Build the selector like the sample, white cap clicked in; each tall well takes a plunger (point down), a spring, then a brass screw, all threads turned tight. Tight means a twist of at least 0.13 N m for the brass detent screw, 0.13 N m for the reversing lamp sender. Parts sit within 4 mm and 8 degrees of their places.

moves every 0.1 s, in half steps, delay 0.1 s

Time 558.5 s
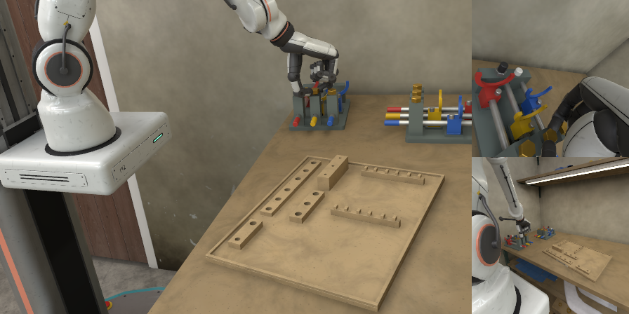C525 R542606569507600499593494535006t524546654i526582656m509564589r485561579l469560572e439472526

R494492501499512503500
R494492501499510503500
R496490500500506500500
hold
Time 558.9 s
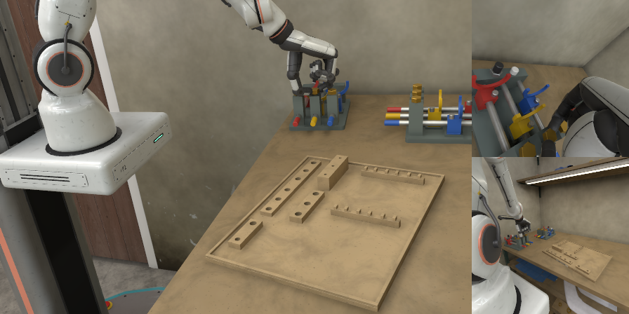C525 R542605569505600498596496529006t524547655i526583657m509564589r485561579l469560572e438472527

Rt501511495i502487493
hold
hold
Rt501506498i501493497
R497492499503498501500t501500500i500499500
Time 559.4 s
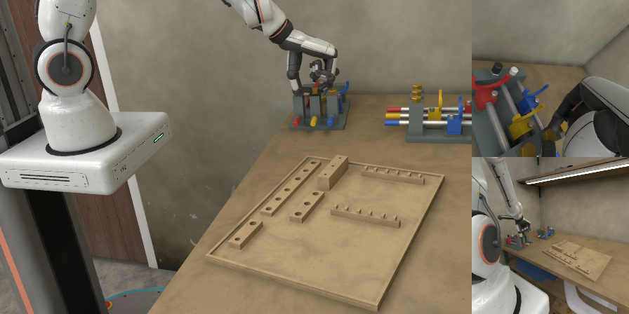C525 R542605569505600498596496529006t524547655i525583658m509564589r485561579l469560572e438472527

R496492500505496502500t500499500i500501500
Rt500498499i500501499
R499496498503498501500t500498500i500501499
Rt500497500i500502499
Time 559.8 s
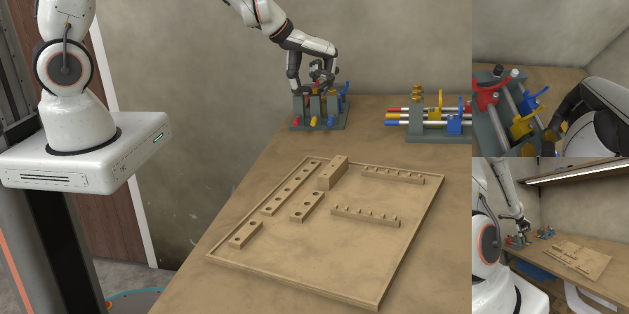C525 R542605569505600500595496530009t524545655i525586658m509564589r485561579l469560572e438472526

Rt500495500i499507499m500498506r500497504l501497503
Rt500497500i499506499m500497510r500498504l500498504
Ri500503499m500497510r500497509l501497508
R497496499501498502500m499500509r500500506l501499505
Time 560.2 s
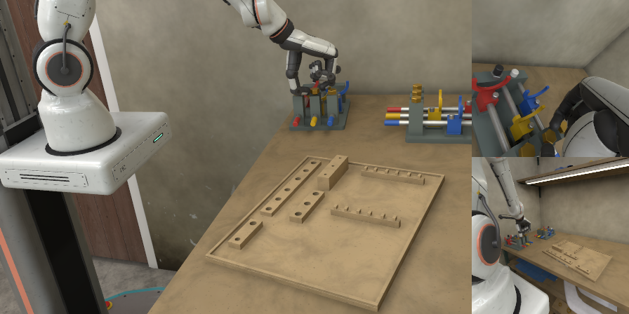C525 R542605569505600501595495530015t524541655i524592657m509562596r485559583l469558576e438472526

Rm499501507r500499504
Rt501501499r500500503l501500502
Rr500500503l500500502
R497498499500500500500m500500501r500500503l500500502
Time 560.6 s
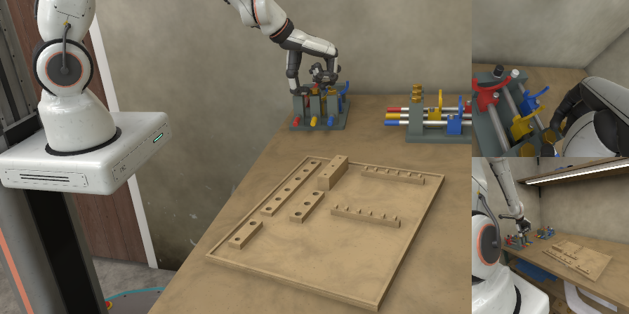C525 R542604569504600501595496531014t524541655i525592656m508562604r486558590l469556581e438472526

R497492499r500500503l500500502
R497486499501500497500l501500502
R499484498505500496500r500499502
R497488497507500497500l501499501
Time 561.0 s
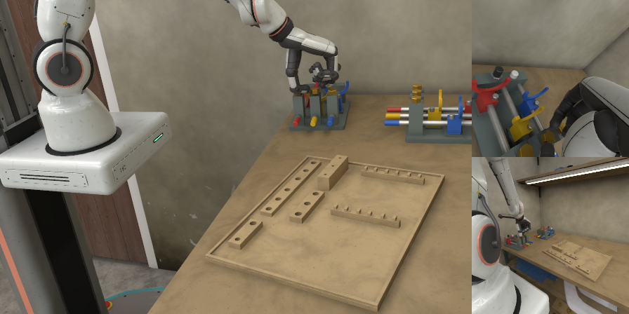C525 R542603569506600501595494531014t524542654i525592656m509562605r486558593l469556584e436471525

R493494499507498497500
R496496500507496497500
R501496497506496495500
R500496496507494492500
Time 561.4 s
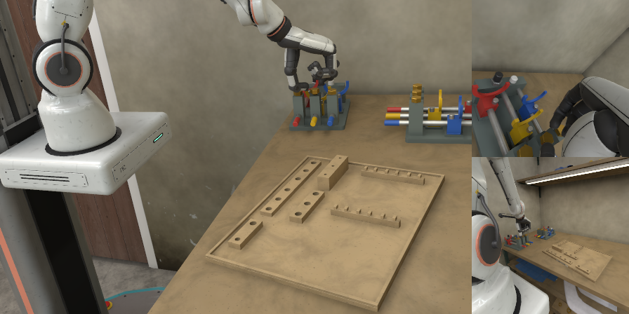C525 R542601570508599507594490532014t524542654i525592656m509562605r486557594l470555584e436470524

R499498498508490494500
R499498498507488497500
R499500498504486500500
R497500499505486502500
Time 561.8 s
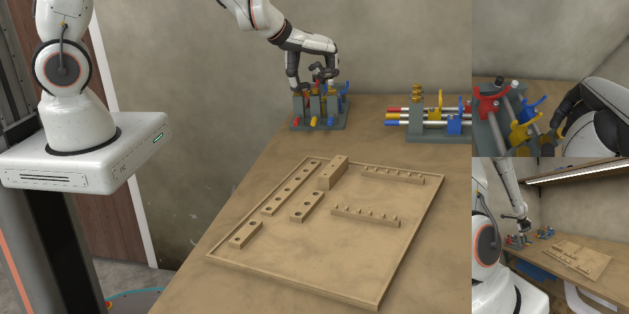C525 R542601570511599512591485539014t524542654i525592656m509562605r486557594l470555584e437471522

R497500499505486506500
R499500498506486508500
R499502498507486510500
R499502498506484513500
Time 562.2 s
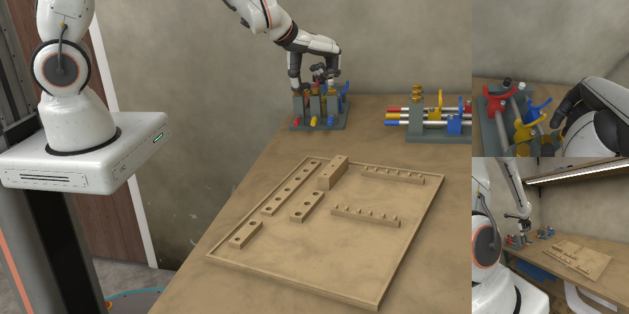C525 R542601570505598517586488549014t524542654i525592656m509562605r486557594l470555584e440472521

R502500499501480513500
R500502500500478513500
R499504498497478512500
R501504497496480511500
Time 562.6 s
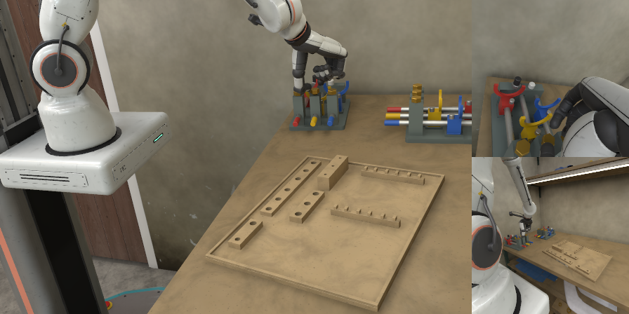C525 R541602570492598517579495561014t525542654i525592656m509562605r486557594l470555584e446475520

R499500498499486507500
R497498499500494504500
R497498499501498502500
hold
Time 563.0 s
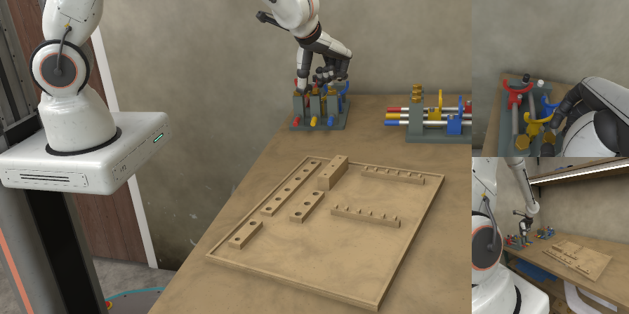C525 R541603570486598515573500568014t525542654i525592656m509562605r486557594l470555584e449477520

hold
hold
R497498499500498500500
R497500499500494500500
R499500498499492498500
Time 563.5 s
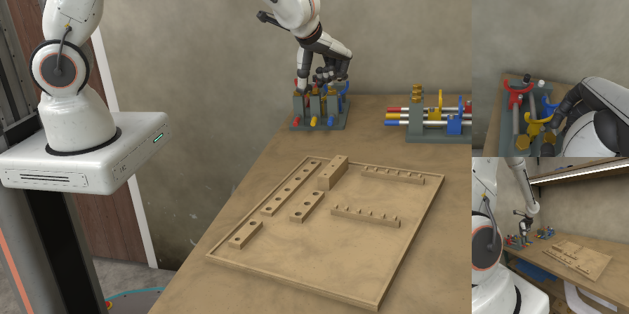C525 R541603570486598515572500569014t525542654i525592656m509562605r486557594l470555584e450477520

R499498498500484500500
R497498499500472500500
R498500501500448500500
R499498503501428502500
